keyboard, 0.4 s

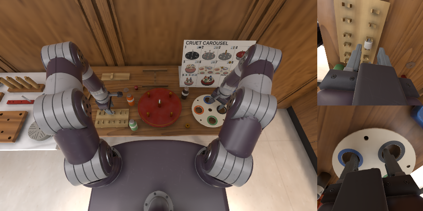R 352 804 435, 0 100 1, 71 1 -70, 62. L -286 785 392, 0 100 -1, -3 1 100, 41. Base. Head 0 62. Camera 847, 0 88 47, 100 0 0

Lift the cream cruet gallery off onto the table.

R> a1 w1 x8 L> a1 f1
